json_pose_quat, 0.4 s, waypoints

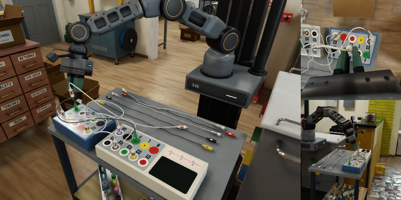R 653 -302 1027, 43 14 -89, 30 -95 -1, 11. Base. Camera 1004 283 1372, -69 -50 -53, -59 81 1
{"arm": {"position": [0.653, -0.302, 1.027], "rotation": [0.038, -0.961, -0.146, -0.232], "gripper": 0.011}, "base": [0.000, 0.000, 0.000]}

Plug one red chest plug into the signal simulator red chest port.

{"arm": {"position": [0.669, -0.295, 0.917], "rotation": [0.007, -0.963, -0.126, -0.238], "gripper": 0.007}}
